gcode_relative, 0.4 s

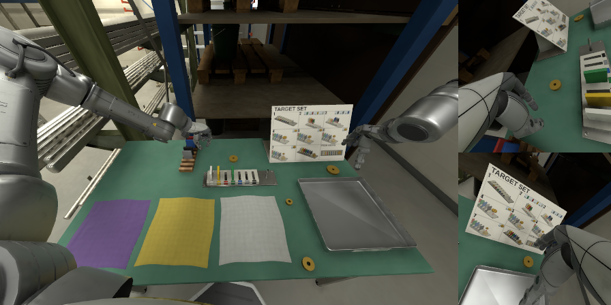R 594 -344 253, 0 0 -100, 99 -14 0, 104, tips 9 -10 133, 25 112 135, 7 113 135, -11 113 131. L 666 233 136, 0 1 -100, -76 65 0, 8, tips 16 -33 134, 16 -68 135, 7 -47 80, -11 -44 71. Base. Head 10 44. Camera 137 14 636, 71 13 -70, 18 -98 0

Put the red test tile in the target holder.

T2 G91 G1 X36.1 Y35.6 Z0.3 A-0.1 B-0.2 C14.4 S8.4
